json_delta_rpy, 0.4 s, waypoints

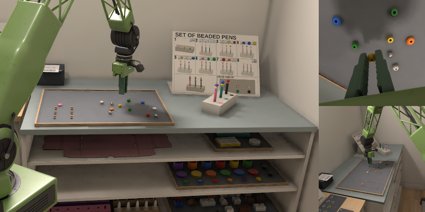R 792 17 51, 0 0 -100, -100 -8 0, 15. Base. Camera -543 -702 579, 86 36 -35, 41 -91 8

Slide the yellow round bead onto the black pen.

{"arm": {"position": {"x": 90.9, "y": -113.1, "z": 62.8}, "rotation": {"roll": 0.2, "pitch": 0.5, "yaw": -0.4}, "grip": 0.12}, "base": {"forward": 0.0, "left": -0.1, "turn_left": 0.0}}
